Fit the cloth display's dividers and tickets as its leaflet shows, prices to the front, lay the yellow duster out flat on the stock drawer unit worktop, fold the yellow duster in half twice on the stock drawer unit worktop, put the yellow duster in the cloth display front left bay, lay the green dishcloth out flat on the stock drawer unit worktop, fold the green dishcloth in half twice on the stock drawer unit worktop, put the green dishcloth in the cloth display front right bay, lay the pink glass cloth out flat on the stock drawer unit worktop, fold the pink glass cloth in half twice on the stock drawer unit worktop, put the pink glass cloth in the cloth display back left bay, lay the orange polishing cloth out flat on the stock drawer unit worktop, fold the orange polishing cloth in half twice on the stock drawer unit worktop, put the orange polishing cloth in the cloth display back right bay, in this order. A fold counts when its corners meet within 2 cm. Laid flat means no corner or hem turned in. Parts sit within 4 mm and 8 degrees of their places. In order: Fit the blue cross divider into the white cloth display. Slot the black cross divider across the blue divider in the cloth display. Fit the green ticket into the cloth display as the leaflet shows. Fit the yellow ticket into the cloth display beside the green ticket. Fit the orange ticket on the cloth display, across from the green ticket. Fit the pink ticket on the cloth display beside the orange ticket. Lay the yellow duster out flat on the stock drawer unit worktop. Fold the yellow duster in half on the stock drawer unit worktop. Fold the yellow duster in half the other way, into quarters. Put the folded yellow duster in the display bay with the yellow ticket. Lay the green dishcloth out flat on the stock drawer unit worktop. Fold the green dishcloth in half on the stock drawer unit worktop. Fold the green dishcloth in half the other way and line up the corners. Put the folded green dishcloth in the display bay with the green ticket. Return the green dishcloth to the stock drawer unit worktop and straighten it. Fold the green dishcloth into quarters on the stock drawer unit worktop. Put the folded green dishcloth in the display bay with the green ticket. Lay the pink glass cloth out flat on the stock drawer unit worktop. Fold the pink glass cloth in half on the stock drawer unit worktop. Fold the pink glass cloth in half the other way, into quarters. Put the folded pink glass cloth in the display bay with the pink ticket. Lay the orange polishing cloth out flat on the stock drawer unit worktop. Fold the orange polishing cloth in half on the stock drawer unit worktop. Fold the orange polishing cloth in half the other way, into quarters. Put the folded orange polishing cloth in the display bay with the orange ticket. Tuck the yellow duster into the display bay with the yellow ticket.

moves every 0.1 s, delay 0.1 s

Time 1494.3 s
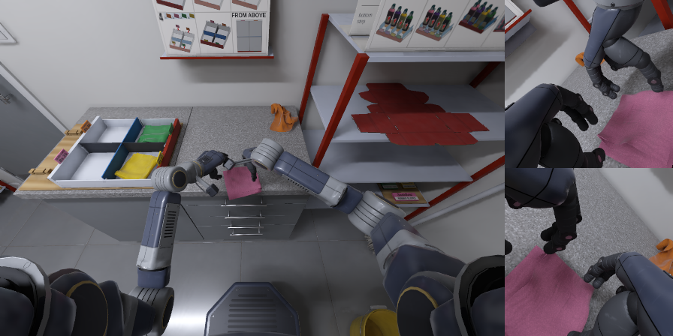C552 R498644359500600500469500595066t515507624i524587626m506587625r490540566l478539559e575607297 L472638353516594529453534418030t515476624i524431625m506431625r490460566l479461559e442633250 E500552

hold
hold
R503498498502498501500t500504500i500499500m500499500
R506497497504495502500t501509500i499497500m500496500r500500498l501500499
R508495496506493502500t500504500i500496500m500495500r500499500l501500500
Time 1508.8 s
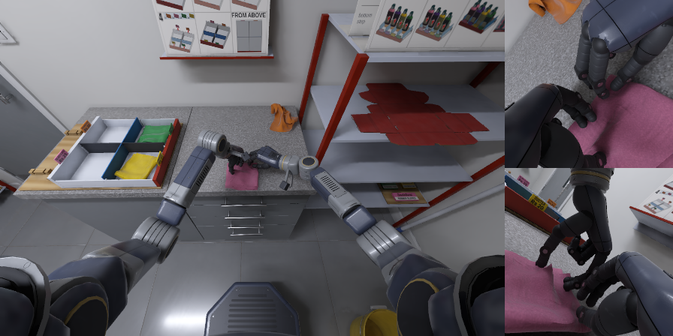C552 R500653374447579530431439539005t515537624i524557625m507557625r490540566l479539560e580618282 L482654369495599489458488410039t514480624i524426625m506426625r490460566l479461560e440620285 E500552

R500501499
R500501499
hold
R500500499
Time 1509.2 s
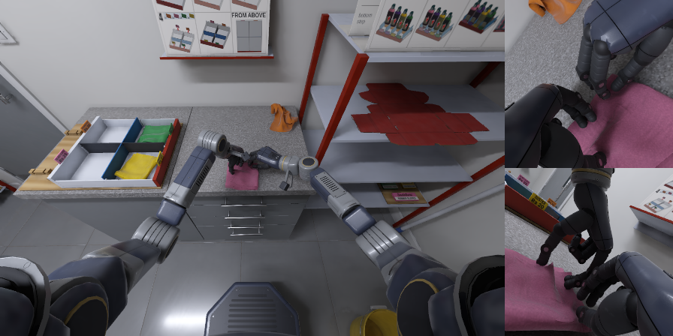C552 R500653374447579530431439539005t515537624i524557625m507557625r490540566l479539560e580618282 L482654369495599489458488410039t514480624i524426625m506426625r490460566l479461560e440620285 E500552

hold
hold
Rt499499501 L499499497
R500500499 L499499494
R500501498t499498501 L498500492
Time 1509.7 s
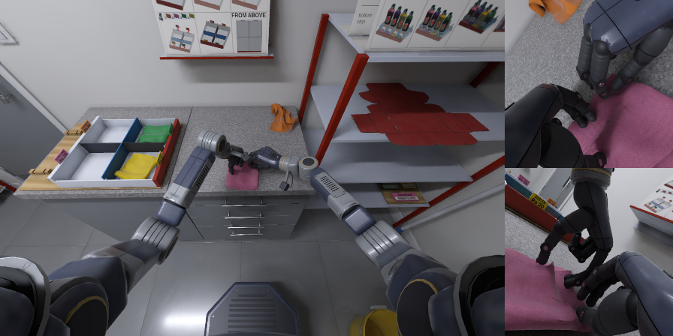C552 R500653374447579530431439539004t515538624i524557625m507557625r490540566l479539560e580618282 L482653368495599489458488410039t514480624i524426625m506426625r490460566l479461560e439621284 E500552

L498501491
R500500499 L498500490
L498500490
R500501499t499497500 L497500491
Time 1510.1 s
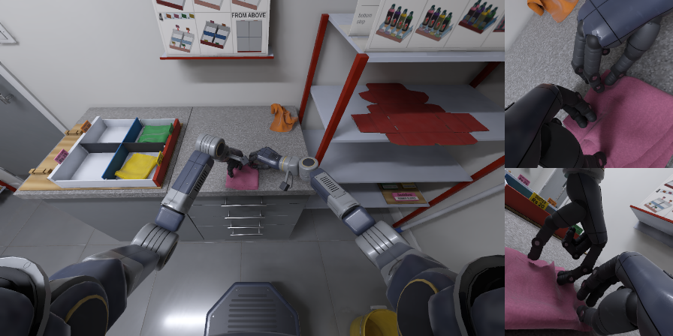C552 R501654374447579530431439539004t515538624i524557625m507557625r490540566l479539560e580618282 L481654365495599489458488410039t514480624i524426625m506426625r490460566l479461560e439623281 E500552

Rt499496500 L497500491
L498500491
L498500491
Rt500495501 L498500491
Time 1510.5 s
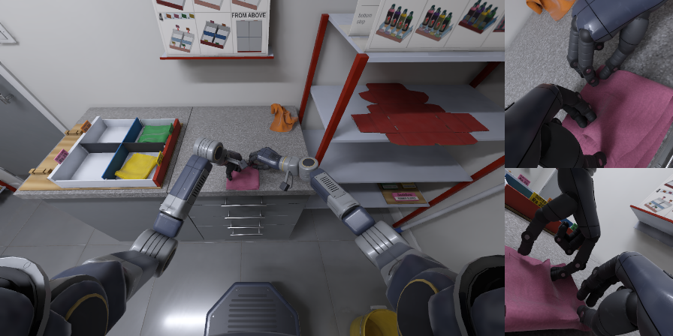C552 R501654374447579530431439539004t515538624i524557625m507557625r490540566l479539560e580618282 L481654362495599489458488410039t514480624i524426625m506426625r490460566l479461560e439624278 E500552

R500501499 L498500490
L497499490e496502495
Rt499494502 L497500490
L497500491
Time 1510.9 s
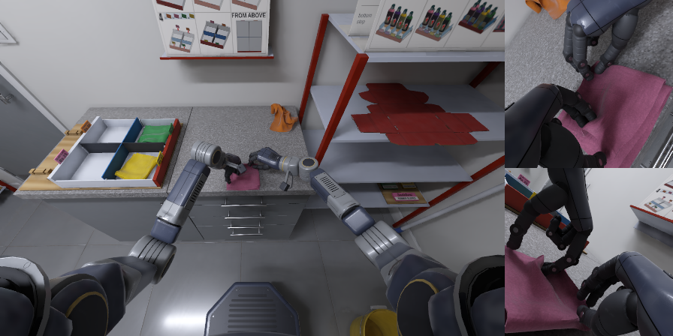C552 R501654374446579530431439539004t515538624i524557625m507557625r490540566l479539560e579618282 L479654357495599489458488410040t514480624i524426625m506425625r490460566l479461560e438626274 E500552

L497500491
L497500491m500500501
Rt499493502 L496500491
L496500491m501502500
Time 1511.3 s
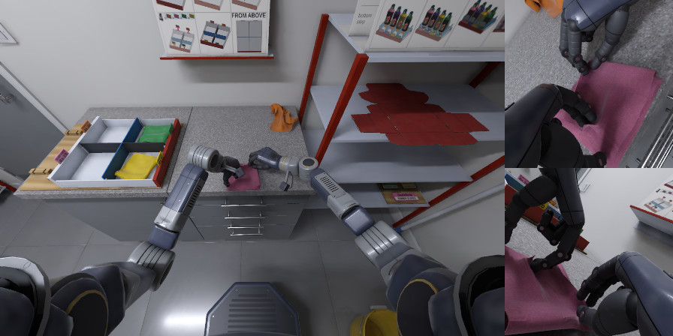C552 R501654374446579530431439539004t515538624i524557625m507557625r490540566l479539560e579618282 L478654354495599490458489410041t514480624i524425625m506423626r490460566l479461560e438628271 E500552

L496501491
L496501493m500504499
Rt498492501 L497501495m499505499
R500501500 L498501496m499506499
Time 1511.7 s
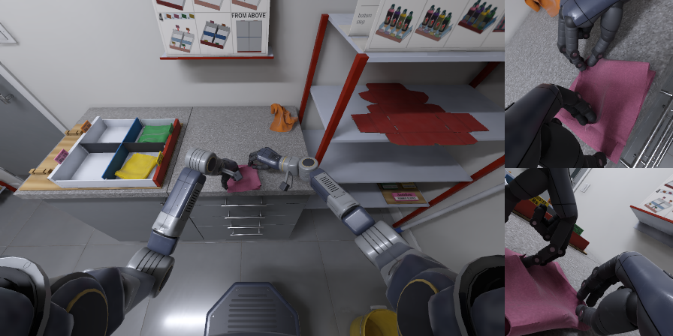C552 R500654374446579530431438539003t517538624i524557625m507557625r490540566l479539560e579618282 L477654351495599490458489410042t514480624i524425625m507422626r490460566l479461560e438629268 E500552

Rt497491501 Lm499507499
Rt496491502 Lm499508499
Lm498508498
Rt495491502 Lm498509498
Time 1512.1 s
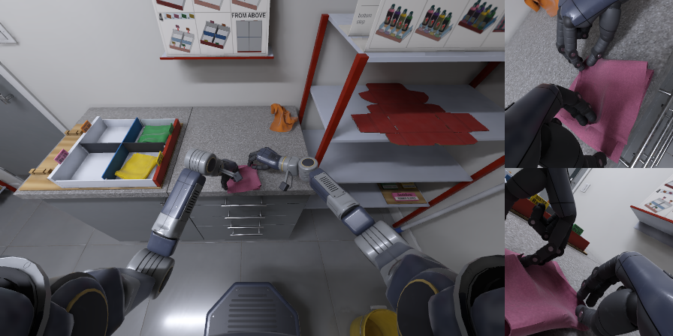C552 R500654374446579530431438539004t517538624i524557625m507557625r490540566l479539560e579618282 L477654351495599490458489410041t514480624i524425625m507423626r490460566l479461560e438629268 E500552

Rt495491502 L499496499
L500490500m500501500
L500485500501500500500m501497501
L499482500502501500500m501497501
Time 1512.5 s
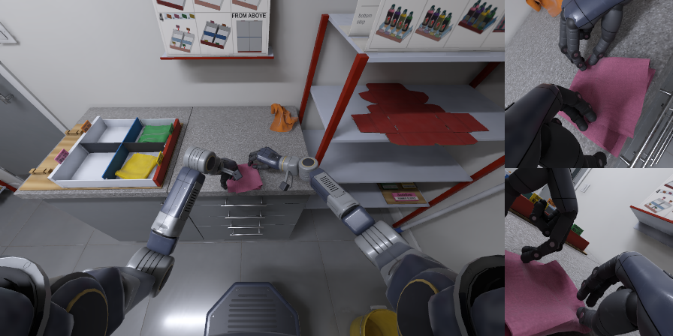C552 R500654374446579530431438539005t514537624i524557625m507557625r490540566l479539560e579618282 L477650351495599490458489410038t514480624i524425625m506430625r490460566l479461560e438628269 E500552

L496484500506502497500t501499500i500502500
R500501499 L492487501510504494500t501497500i500503500m500501500
L490489501512505493500t501494499m500502499r500500499
L490489502513505493500t500497500i500503500m500502500r500499500
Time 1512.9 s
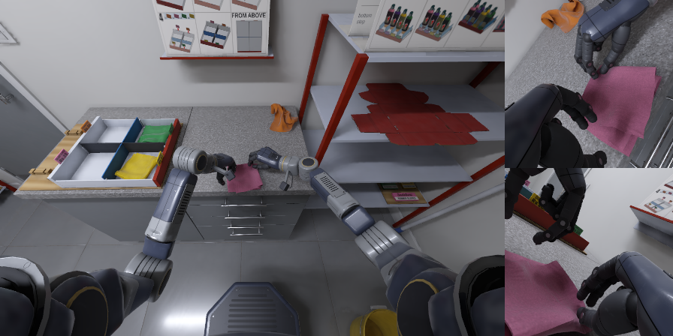C552 R500654374446579530431439539006t514536625i524557625m507557625r490540566l479539560e580618282 L474644352502600503453504412034t515478624i524428625m506429625r490460566l479461560e437630264 E500552

Rt499492501 L491489502513504493500t500497500
R501501500 L492489502512504493500t500492498i500505499m500504499r500500497l500500498
L495491506512503494500t500499500i500502500m500501500r500501500l501500500
L498493511511501494500t500496500i500503500m500502500r500500499l500500499
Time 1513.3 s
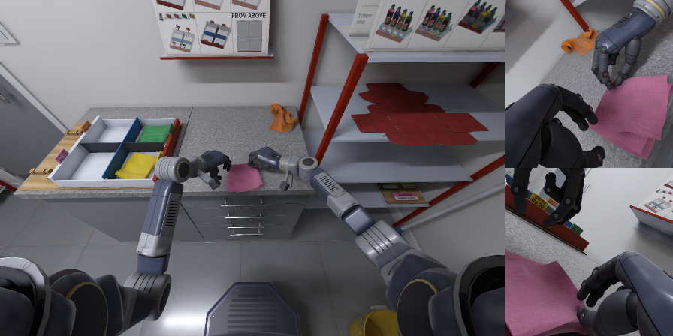C552 R500653374446579530431439539006t514536624i524557625m507557625r490540566l479539560e580618282 L471640355512597522449525417024t515471623i524432625m506432624r490460565l479461559e439632256 E500552

Rt500494502 L501496510508501495500t500502501m500501501r500500502l500500501
L502497508505500497500i500500501m500500501r500500501
Lt500494499i500504499m500504499r500500499l500500499
L500499501501500499500t500498500i500503500m500503500r499500500l500500501
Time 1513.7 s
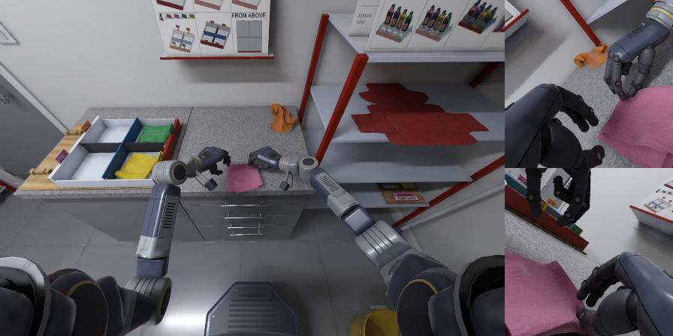C552 R501653374446579530431439539006t514536625i524557625m507557625r490540566l479539560e580618282 L472638358517594529451534420023t515472624i524434626m506433625r490460566l479461559e439632255 E500552

Rt500494501 Lt500495499i500504499m500503499l501500500
L500500499t500502501i500500501m500501501r500500501l500500501
Lt500496499i500502499m500502499r500500499l500500499
Rt500494501 Lt500503500i500499500m500499500r501500500l500500501
Lt500502500m500499500l501500500
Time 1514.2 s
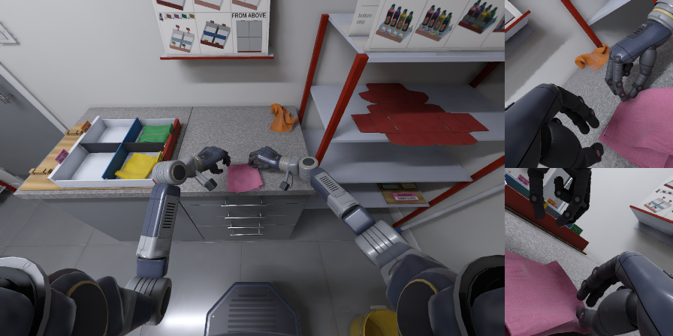C552 R501654374447579530431439539006t515536625i524557625m507557625r490540566l479539560e580618282 L472638359518594530451535420016t516468623i524437625m506437624r490460565l479461559e439633255 E500552

L501499499m500499501r500500501
hold
Rt500495501
Lt500500501
hold
L502500498499500501500t500498500m500502500
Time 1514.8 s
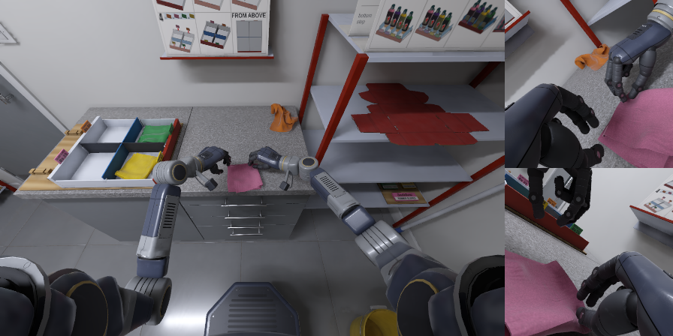C552 R501654374447579530431439539006t515536624i524557625m507557625r490540566l479539560e580618282 L472638359518594530451535420020t515471625i524436625m506436625r490460566l479461559e439632255 E500552

L505502497498501502500t500492498i499504499m500505498r500500498l500500499
L509503496497501502500t500497499i500501500m500501499r500499500l499500500
L512504495495501503500t500492498i500503499m500503499r500500499l500500499
Rt501495501 L513505494494501504500t500503501i500498501m500498501r500500501l500500501
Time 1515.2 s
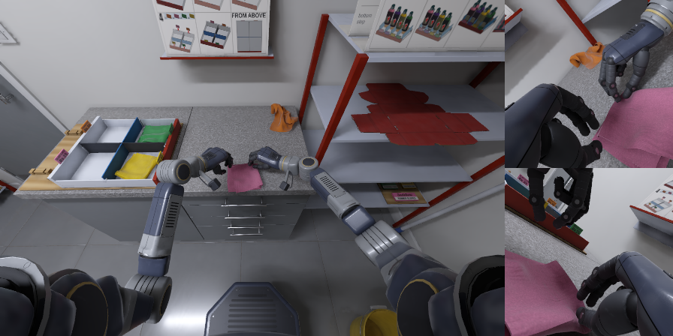C552 R501654374447579530431439539006t515536624i524557625m507557625r490540566l479539560e580618282 L475640357516595526449530419013t515466623i523438625m506438624r490460565l479461559e439632256 E500552

L513505494494501504500t500498500i500501500m500502500r500500499l501500500
L514505494494501504500t500502502i500501501m500501501r500500501l500500501
L514505494494501504500t500501501m500500501
L513506494494501504500t500496499i500502500m500502500r499500500l500500499
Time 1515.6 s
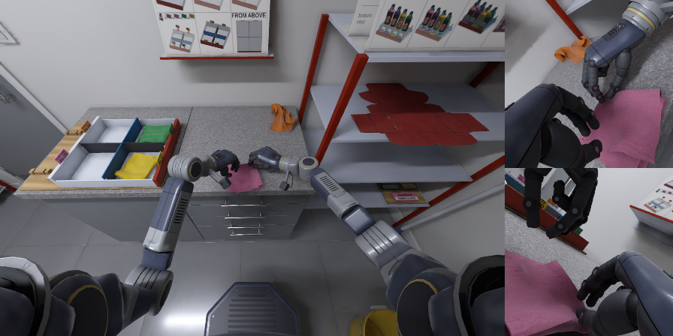C552 R501654374447579530431439539006t515536624i524557625m507557625r490540566l479539560e579618282 L482642354509598515446518418012t515466624i523439625m506439625r490460566l479461560e439631261 E500552

Rt500496501 L512507495495501504500t500498500i500503500m500503500r499500500l501500500
L511509495495501503500t500496499i500502499m500502499r500500499
L511510495495501503500t501491497i499505498m500504498r501500498l500500498
Rt500496502 L511510495495501503500t500499500i500501500m500501500r501500500l500500501
